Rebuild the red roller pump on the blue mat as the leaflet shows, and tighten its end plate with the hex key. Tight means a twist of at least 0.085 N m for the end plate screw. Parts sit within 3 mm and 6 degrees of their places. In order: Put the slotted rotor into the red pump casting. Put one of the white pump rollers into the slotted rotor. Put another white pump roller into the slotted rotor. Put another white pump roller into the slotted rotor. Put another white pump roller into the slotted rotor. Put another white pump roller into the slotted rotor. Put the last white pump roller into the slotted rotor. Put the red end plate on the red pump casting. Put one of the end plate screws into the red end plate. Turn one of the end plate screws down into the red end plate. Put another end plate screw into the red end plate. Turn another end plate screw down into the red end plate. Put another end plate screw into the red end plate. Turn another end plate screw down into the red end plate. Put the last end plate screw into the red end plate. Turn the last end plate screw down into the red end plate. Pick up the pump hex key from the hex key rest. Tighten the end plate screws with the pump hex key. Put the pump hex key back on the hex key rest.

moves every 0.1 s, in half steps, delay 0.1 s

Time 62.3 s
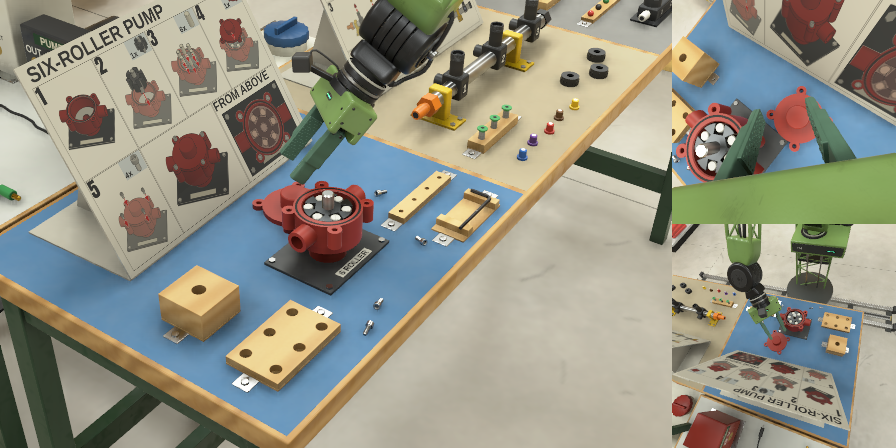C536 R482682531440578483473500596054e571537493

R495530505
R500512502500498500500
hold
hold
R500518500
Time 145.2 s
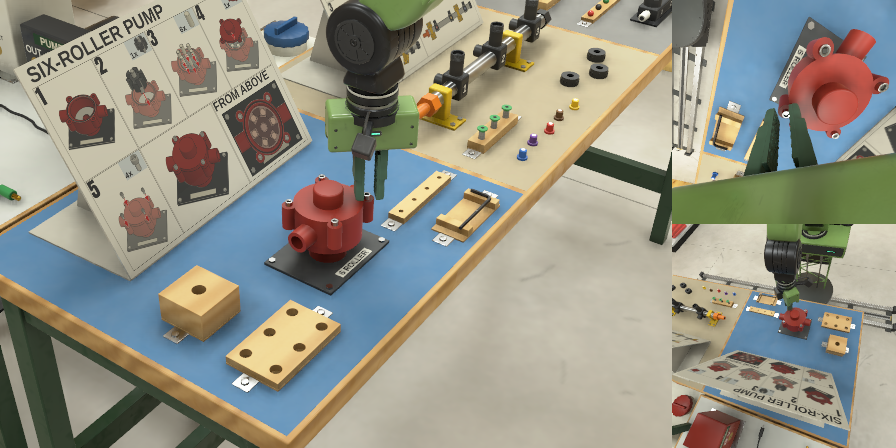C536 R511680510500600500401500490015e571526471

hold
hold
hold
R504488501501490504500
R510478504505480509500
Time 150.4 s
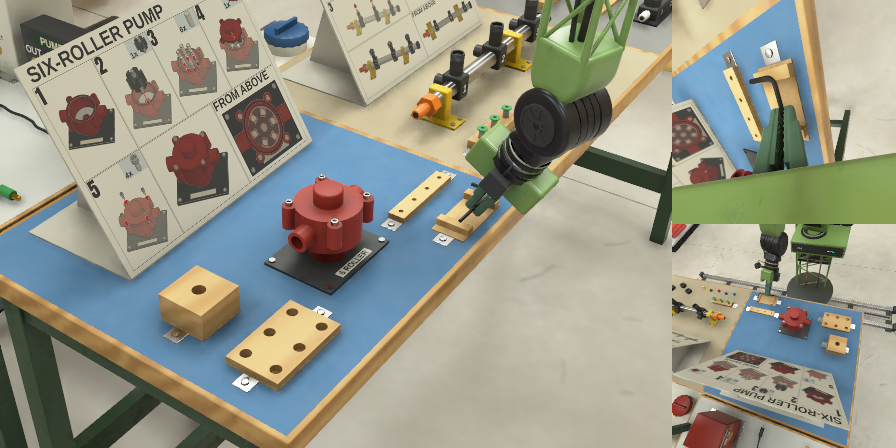C536 R548694528469587539570549448004e584526487

R450456471475514494500
R469472481482508497500
R476488488486504498500
R480490488488506496500
R481488491490506496500
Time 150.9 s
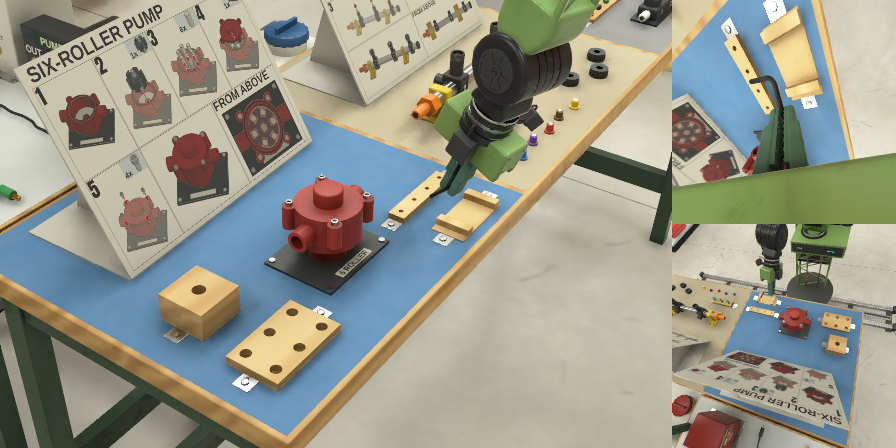C536 R538685522475594524565535433004e588520476

R482488489490506496500
R480488488491506494500
R480490488489506494500
R480490488488506496500
R474486484485510495500
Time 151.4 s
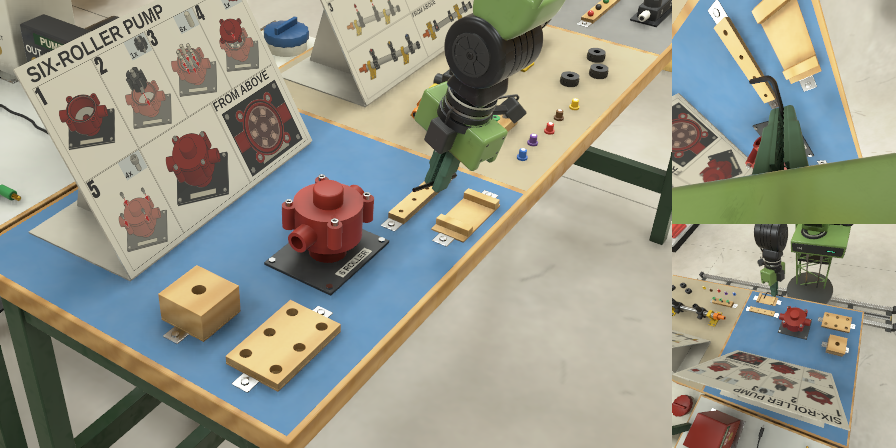C536 R532682519480597516563525426004e587519473

R454476472469526493500
R436470459453540488500
R425468453445544487500
R423468451441542486500
R423468451438540484500
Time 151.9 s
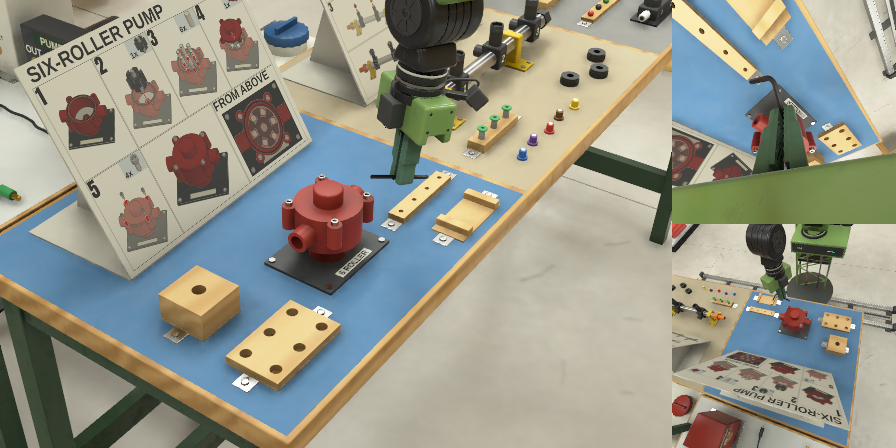C536 R519675511489599489541494409004e581522473

R423468453434536483500
R425470453432532483500
R427472453432526481500
R428480456435520479500
R437490463439516480500
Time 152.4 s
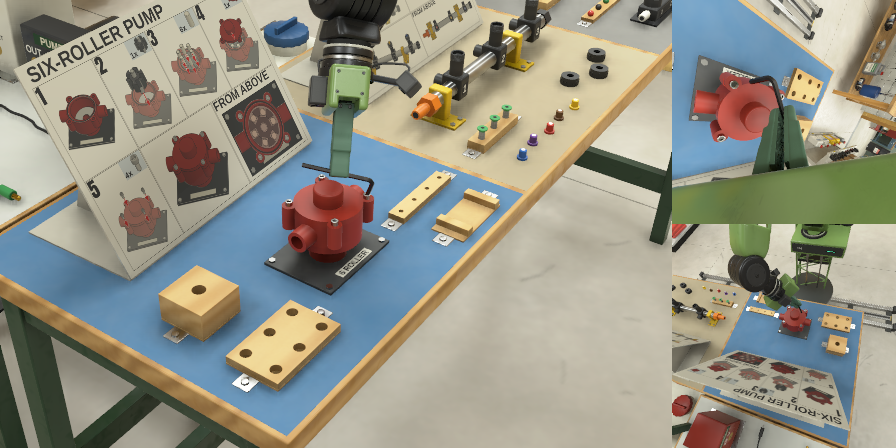C536 R498667498493578438506438422004e566536486

R460504475450510484500
R478514486465506488500
R491510494483504493500
hold
hold
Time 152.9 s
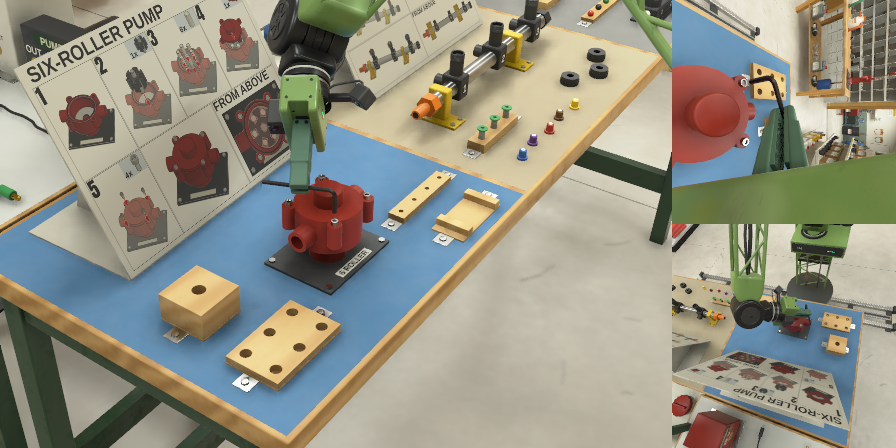C536 R488667492496550414490414450004e553551496

hold
hold
R500502500
R500512500498500500500
R500520500496500499500
R500518500
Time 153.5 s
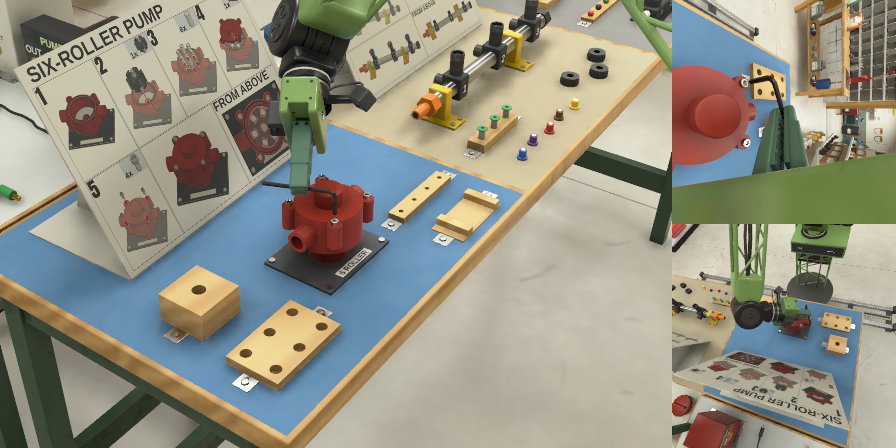C536 R488668492496550413490413451004e553552497

R500512500498502500500
R499506506500516500500
R498504512500532500500
R499502516502538502500
R501504516502538500500
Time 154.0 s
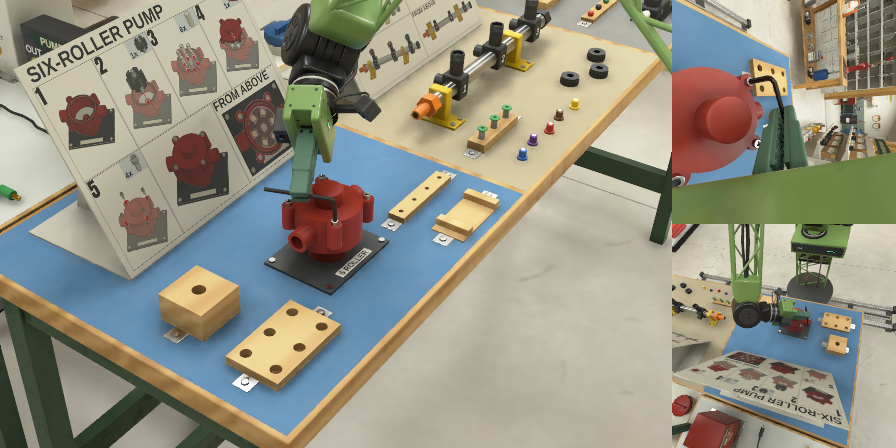C536 R488670493485548413483412455004e554552499

R501502516502538500500
R504498515502538502500
R506498515503538505500
R506496513505538505500
R508496513508538503500
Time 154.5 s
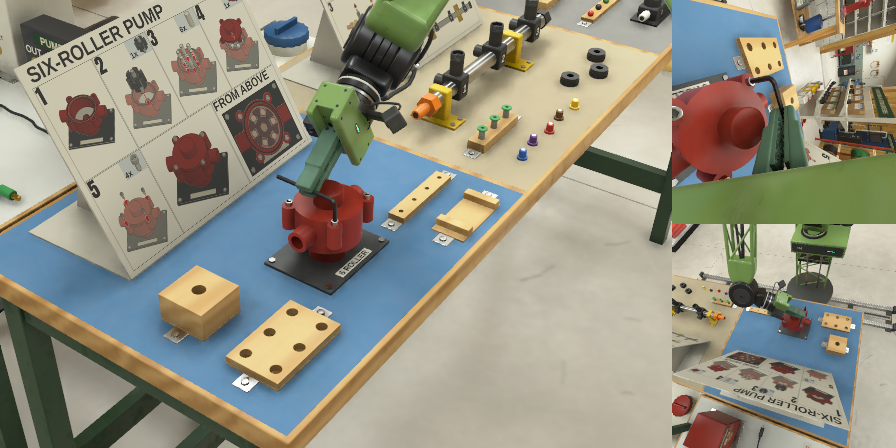C536 R488671497454548426471412462004e565545500

R510496512506534503500
R509496508502522500500
R508498503500506500500
hold
hold
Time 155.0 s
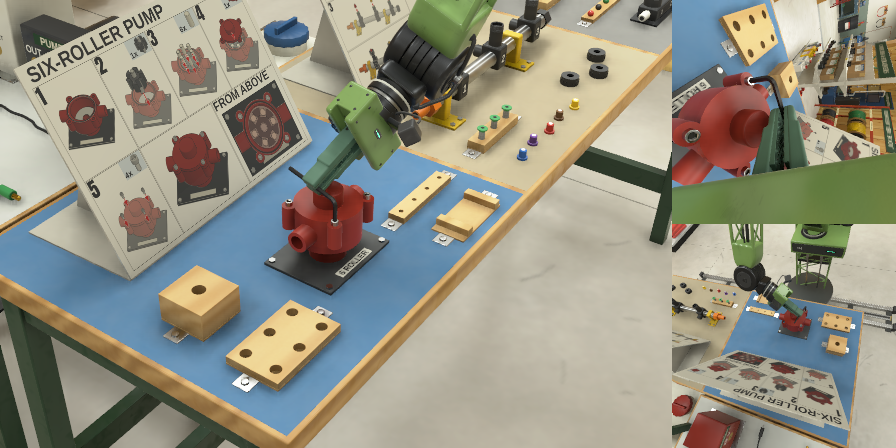C536 R489670500435549442464413466004e571539496

R508498503500510498500
R511498508500522498500
R513498508500528500500
R511498508498524500500
R510498504498514498500
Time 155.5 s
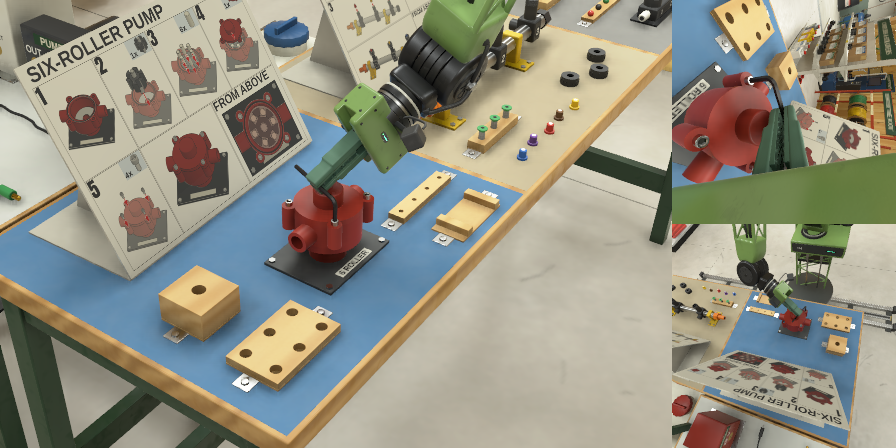C536 R490670501427549452460413472004e573536495

hold
hold
R499498494500486500500
R495500491500476500500
R495500493500480500500
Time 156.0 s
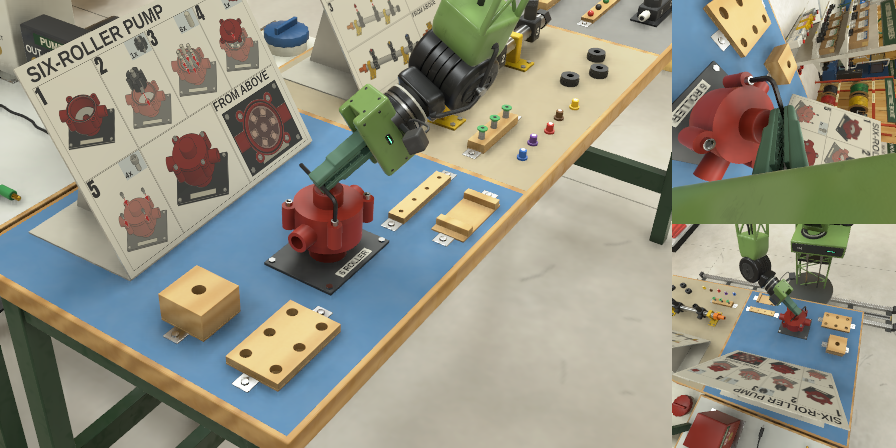C536 R490670501426549454459413473004e574536494

R498498498
R500484500500494500500
R498470502498486500500
R492466511498470500500
R486472526498454500500
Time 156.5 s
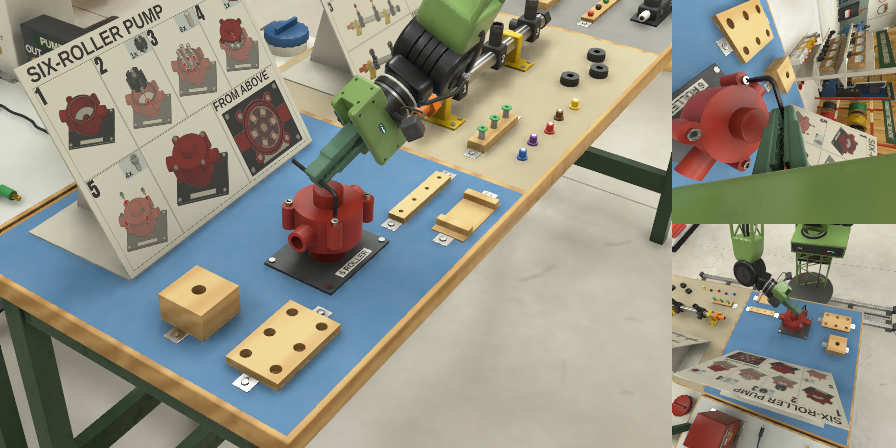C536 R489667501433549444462413468004e573536495

R481482541498442498500
R480490549498434498500
R481504552496434497500
R484514546496442497500
R491522531496456497500
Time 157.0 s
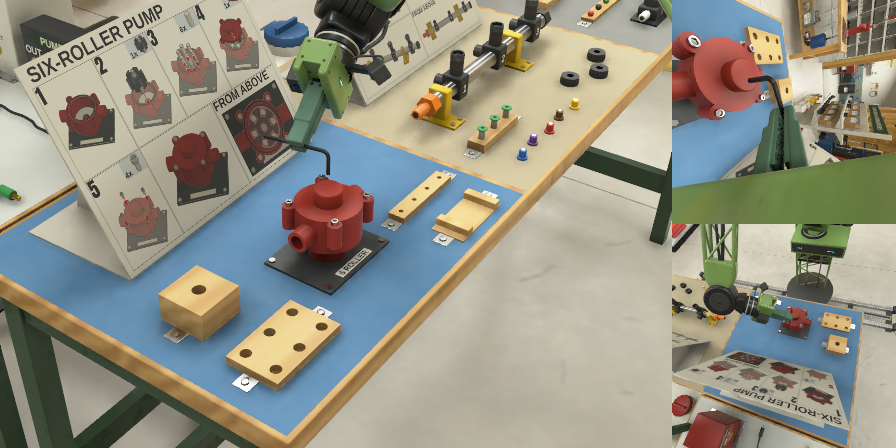C536 R485663512472550418482413454004e562551505

R497524516498468498500
R499518508500482500500
R500506502500494500500
hold
hold
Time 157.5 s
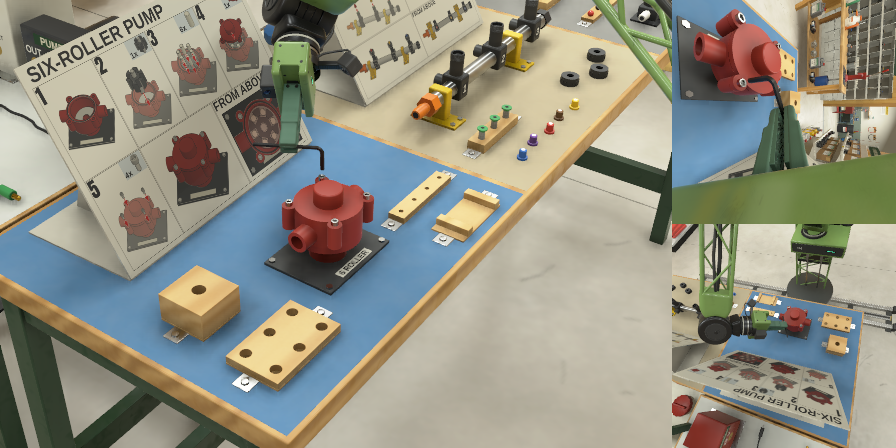C536 R484667516494549413493413452004e553562511

R498510500
R498520500502500500500
R500520500
R500510500502504500500
R499504506502518500500
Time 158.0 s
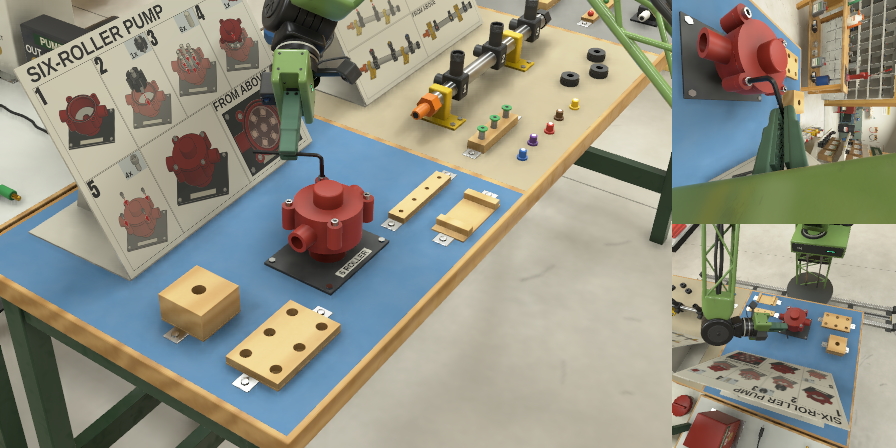C536 R484670516494549413493413451004e552564511

R498504512500530502500
R499504516500538502500
R501504516500540500500
R503504517502538500500
R503504517502538498500
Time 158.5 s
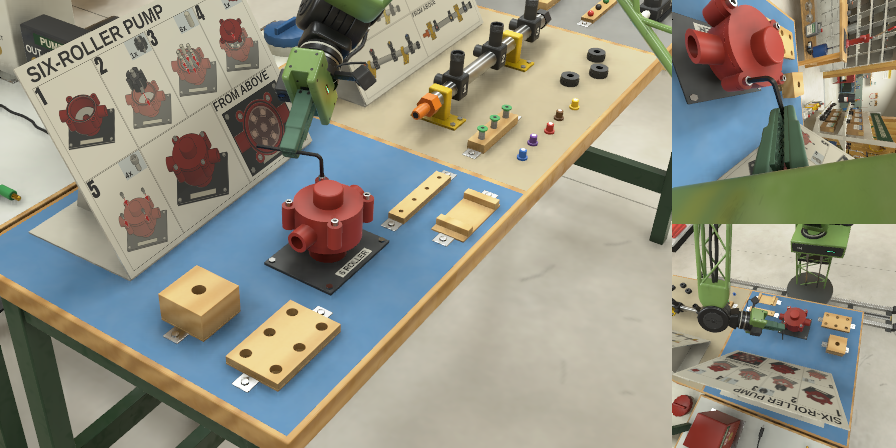C536 R483670519470549418480413455004e559558512

R505504517502538498500
R506502515502538500500
R508502515500538500500
R510502516500536498500
R507500509500522498500
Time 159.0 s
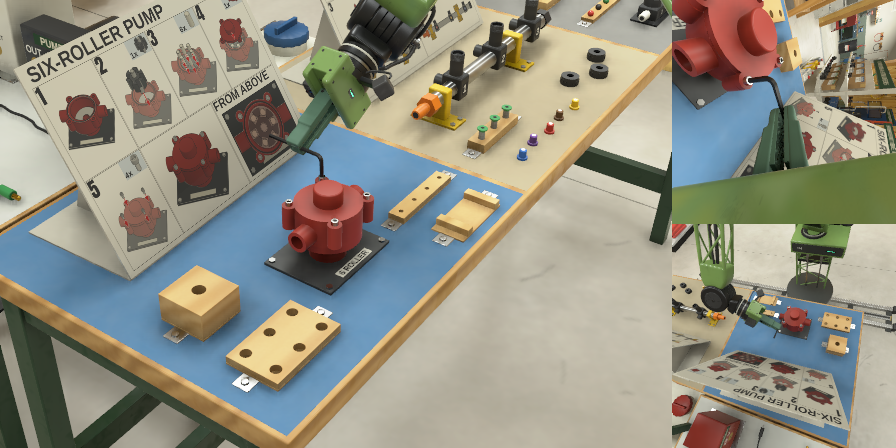C536 R484671524443549434466413465004e568550511

hold
hold
hold
R505500505500516500500
R508500512500532500500
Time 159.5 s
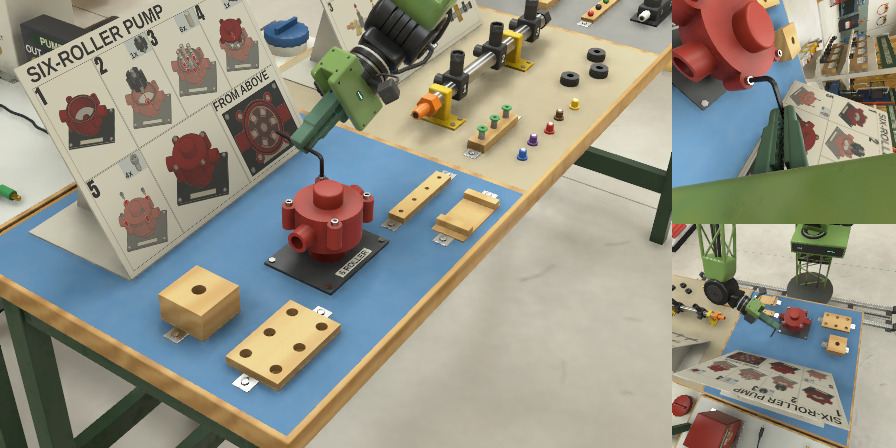C536 R484671525437550440462413468004e571548510

R512498512500538498500
R512500512498538498500
R514500513498538498500
R514500511498538498500
R516500511498538498500
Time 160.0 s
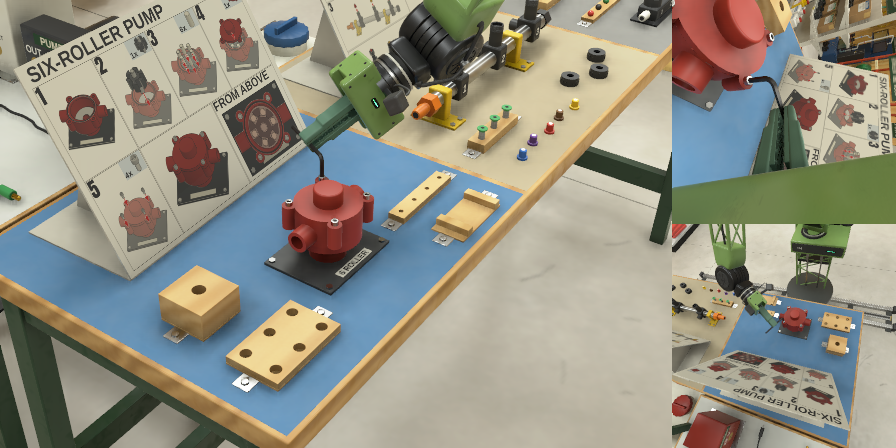C536 R486671528420549465454413482004e576541505

R517500509498534498500
R513500504496522497500
hold
hold
R497500495500486500500
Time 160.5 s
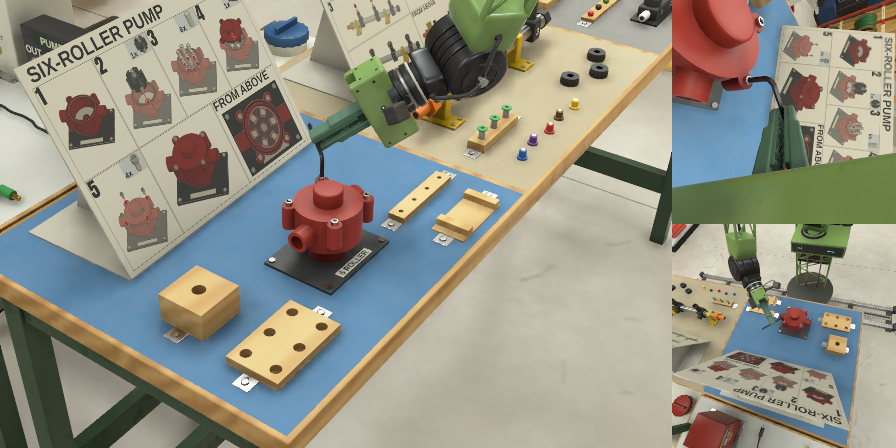C536 R489671530414549485451413494004e578537500

R491500492500476500500
R493502495500482500500
R496498497
R499484496500492500500
R496470489500484500500
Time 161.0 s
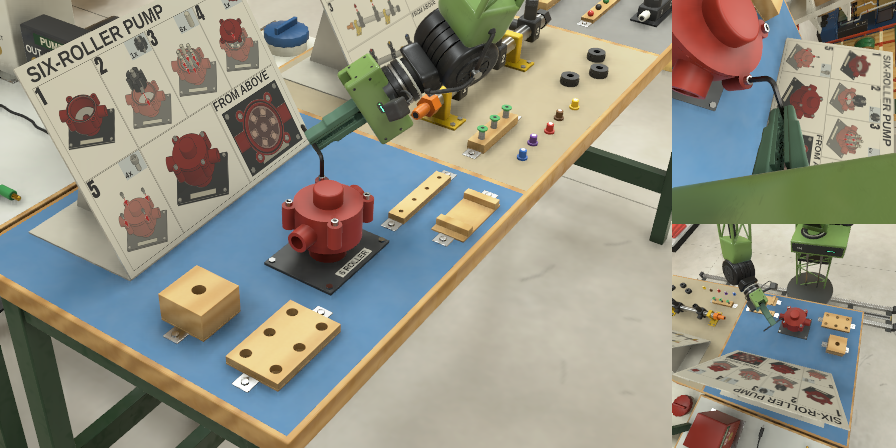C536 R487671529417550475452413488004e577539503

R487468471500466502500
R475474455500450502500
R467482442500436500500
R465486433502428502500
R465494433500426502500
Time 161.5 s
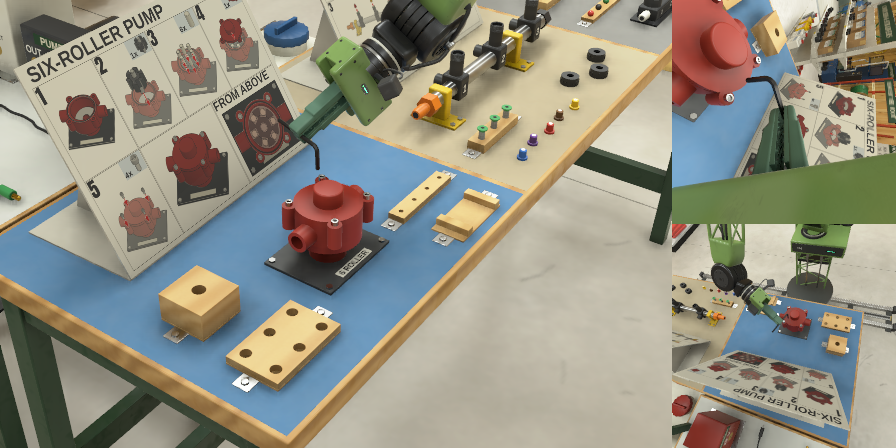C536 R483664520431549447460413471004e574540502

R466498436500426500500
R469504440500428502500
R474512447500434502500
R482522463500450500500
R491524478500466500500
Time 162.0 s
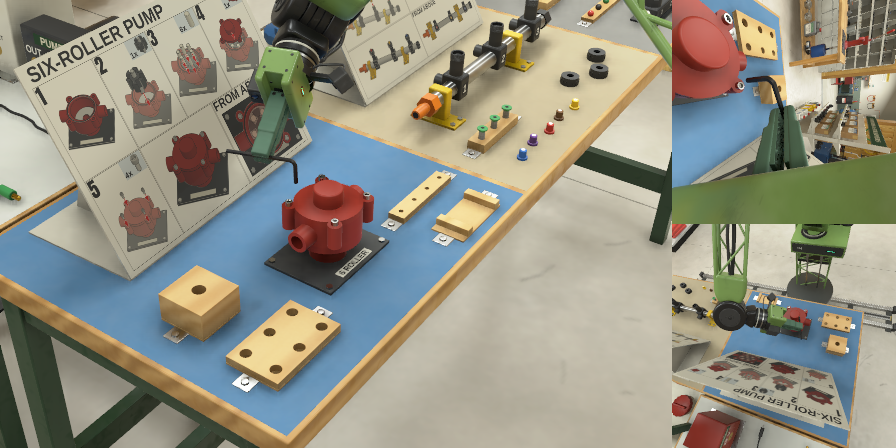C536 R474664504478550416488413452004e553555501

R497516491500482502500
hold
hold
R500500500500500500500
R500502500
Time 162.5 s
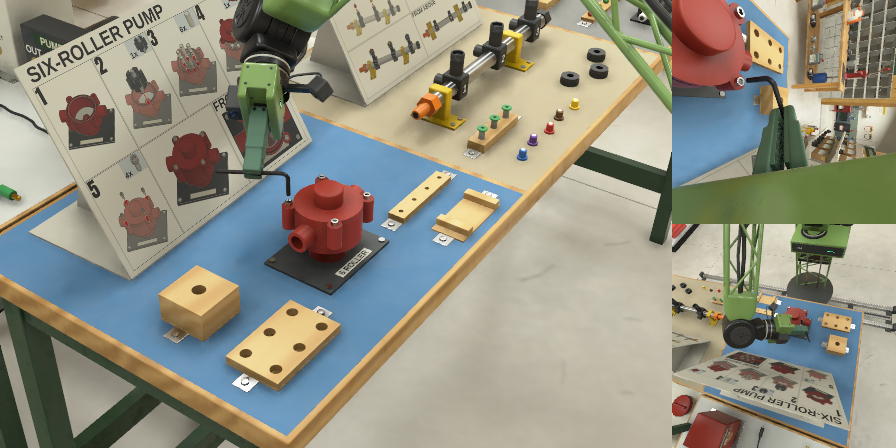C536 R473667501491550414496413450004e547560501

R500508500498500500500
R500516500496500499500
R500518502
R500512502498502500500
R499508506500516500500
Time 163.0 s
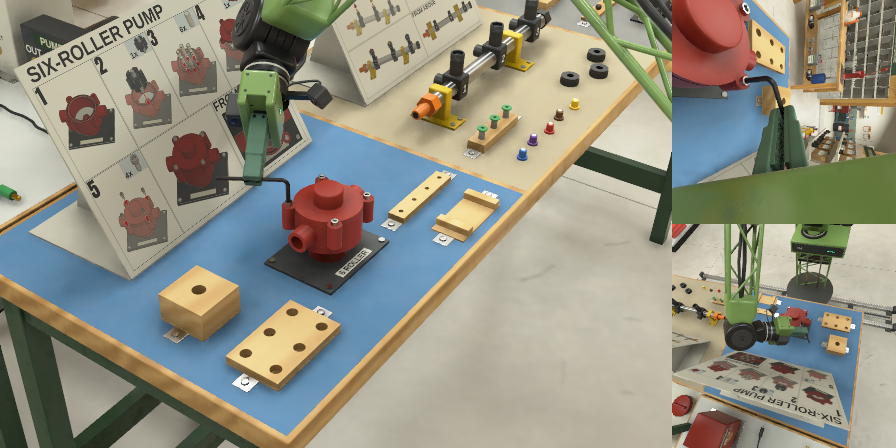C536 R473670501492548413496412452004e545562502

R496506513502530500500
R497504516502538502500
R499504516502538500500
R501504518502538500500
R501504518502538500500
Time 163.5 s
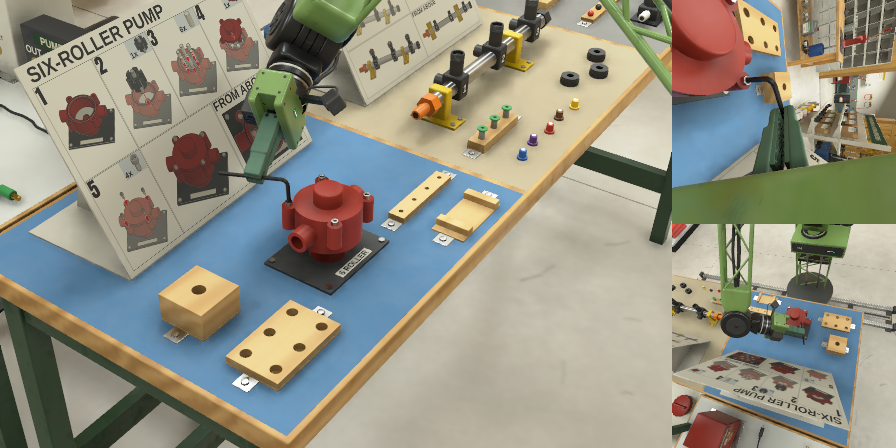C536 R472670504469547418484412456004e552557504

R503502517502538500500
R503502517502538500500
R505502517502538498500
R508502515502536498500
R505502509500522498500
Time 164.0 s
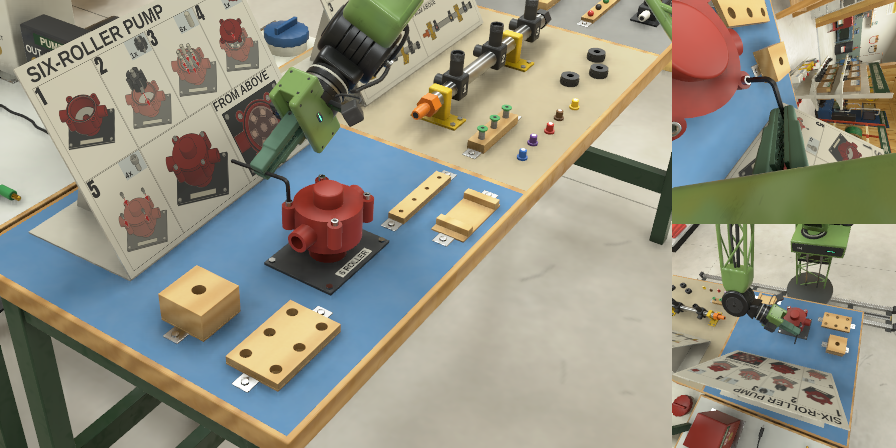C536 R472671509441548434469412464004e561549502

R504500503
hold
hold
R503500505500516500500
R508500512500532500500
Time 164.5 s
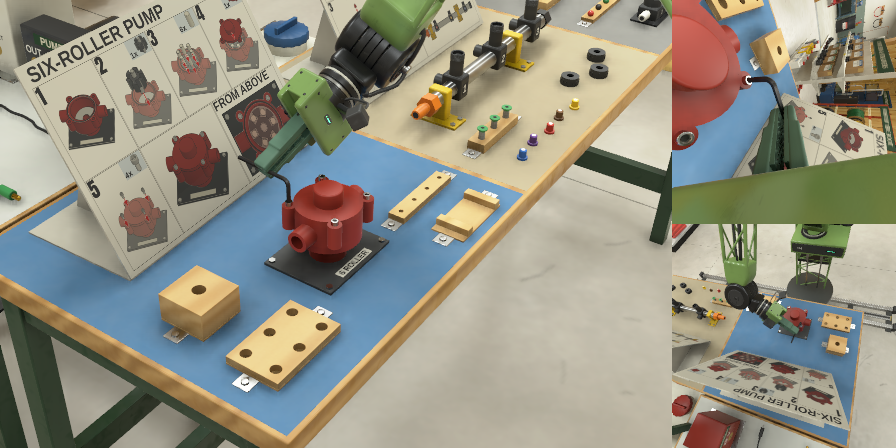C536 R473671510435548441465412467004e563547501

R510500514500538500500
R512500514498536498500
R512500512500536498500
R514500513500538498500
R516500511498538498500
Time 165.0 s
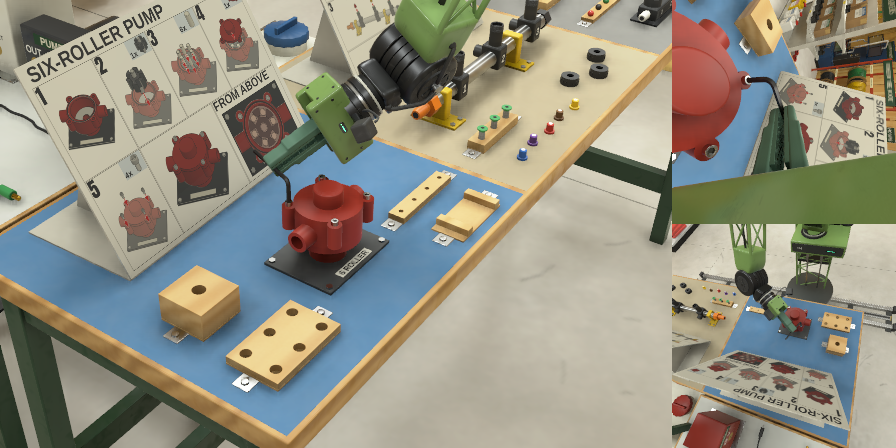C536 R475671513419547466457412480004e568540496

R517500509498536498500
R512500504496522497500
hold
hold
R497500495500486500500
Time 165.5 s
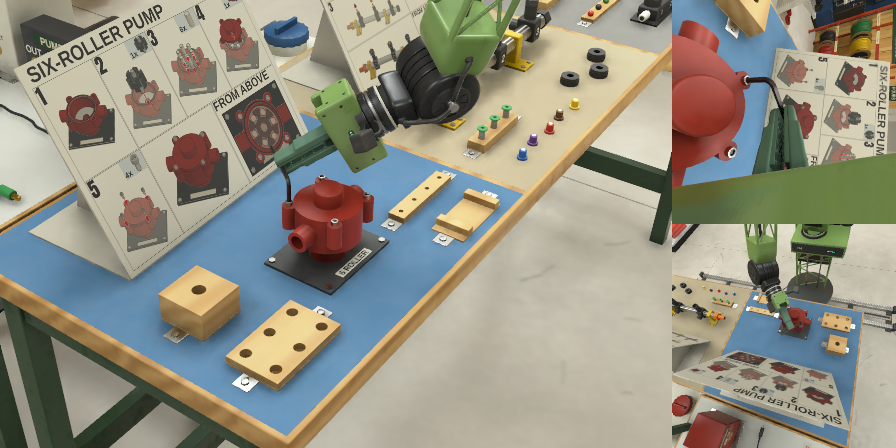C536 R477671515413548486453412491004e569536491

R491500492500476500500
R493500495500482500500
R498496498500492500500
R500486498500494500500
R505474497500488502500
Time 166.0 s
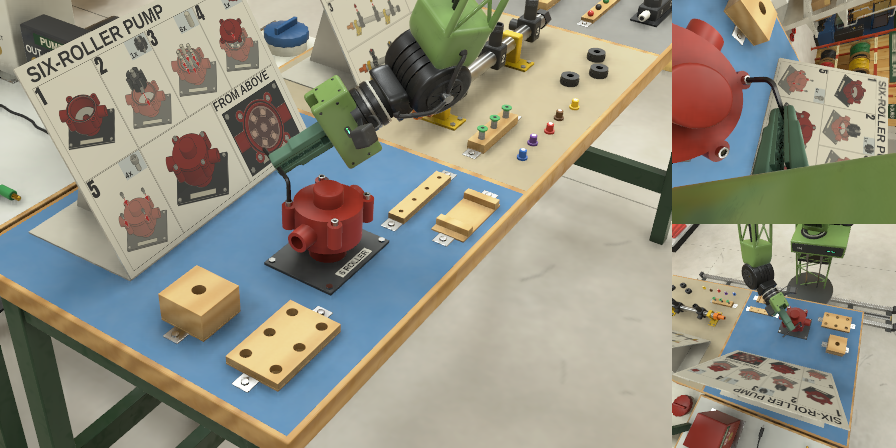C536 R476671514416548476454412485004e569538493

R519466493502474502500
R536470490504458503500
R553476487504446503500
R565486487502440502500
R569498489502440502500
